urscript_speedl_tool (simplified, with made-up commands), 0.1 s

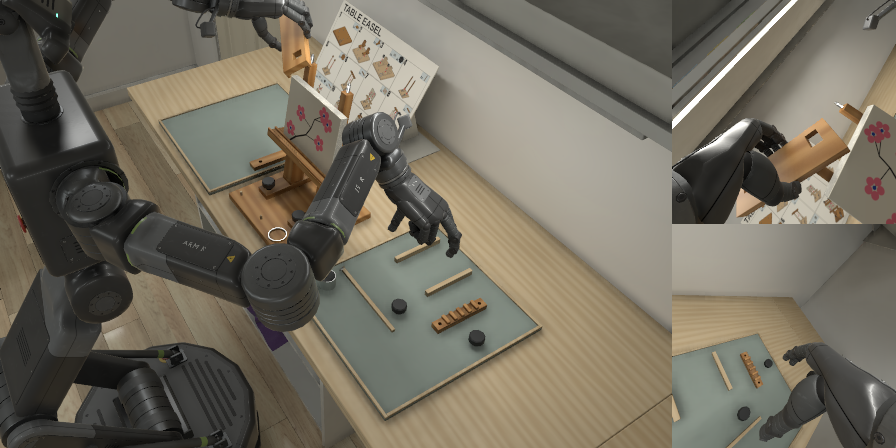R 154 796 777, 0 100 1, 88 0 -48, 96, tips 15 -10 124, 24 104 125, 6 104 126, -10 40 66, -21 39 59. L -92 632 1202, 50 84 23, -86 51 3, 51, tips 15 -13 124, 21 -78 126, 4 -78 126, -12 -79 122, -28 -74 109. Base. Camera 1887, 0 70 71, 100 0 0

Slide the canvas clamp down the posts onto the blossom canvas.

right: speedl(in_tool([-0.002, 0.003, 0.001, 0.00, 0.00, 0.00]), a=5)
right: rq_move(1)
right: set_thumb([0.000, 0.000, 0.000])
right: set_index([0.000, 0.000, 0.000])
right: set_middle([0.000, 0.000, 0.000])
right: set_ring([0.000, 0.000, 0.000])
right: set_little([0.000, 0.000, 0.000])
left: speedl(in_tool([0.049, -0.113, -0.058, -0.77, 0.11, -0.60]), a=5)
left: rq_move(159)
left: set_thumb([0.000, 0.000, 0.000])
left: set_index([0.000, 0.000, 0.000])
left: set_middle([0.000, 0.000, 0.000])
left: set_ring([0.000, 0.000, 0.000])
left: set_little([0.000, 0.000, 0.000])
set_base([0.000, 0.000, 0.00])
